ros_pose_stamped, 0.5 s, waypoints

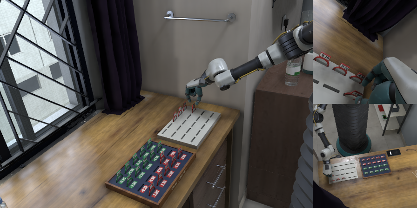R 305 -697 828, 6 -6 -100, 68 -73 8, 12, tips 15 28 125, 15 66 126, 6 43 74, -10 40 66, -21 39 59. Base. Camera 620 499 1531, -10 -86 -50, -98 16 -9
pose: {position: {x: 0.3053, y: -0.6967, z: 0.8282}, orientation: {x: 0.930, y: 0.365, z: 0.016, w: 0.038}}
gripper: {position: 0.0118}
thumb: {thumb_x: 0.0149, thumb_y: 0.0277, thumb_z: 0.1246}
index: {index_x: 0.0150, index_y: 0.0657, index_z: 0.1257}
middle: {middle_x: 0.0064, middle_y: 0.0433, middle_z: 0.0740}
ring: {ring_x: -0.0103, ring_y: 0.0403, ring_z: 0.0663}
little: {little_x: -0.0214, little_y: 0.0387, little_z: 0.0593}
base: {forward: 0.0000, left: 0.0000, turn_left: 0.000}

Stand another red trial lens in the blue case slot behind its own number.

pose: {position: {x: 0.3053, y: -0.6967, z: 0.8042}, orientation: {x: 0.930, y: 0.365, z: 0.016, w: 0.038}}
gripper: {position: 0.0000}
thumb: {thumb_x: 0.0150, thumb_y: 0.0384, thumb_z: 0.1246}
index: {index_x: 0.0160, index_y: 0.0536, index_z: 0.1258}
middle: {middle_x: 0.0063, middle_y: 0.0434, middle_z: 0.0742}
ring: {ring_x: -0.0104, ring_y: 0.0404, ring_z: 0.0663}
little: {little_x: -0.0211, little_y: 0.0386, little_z: 0.0592}
base: {forward: -0.0001, left: -0.0002, turn_left: 0.000}
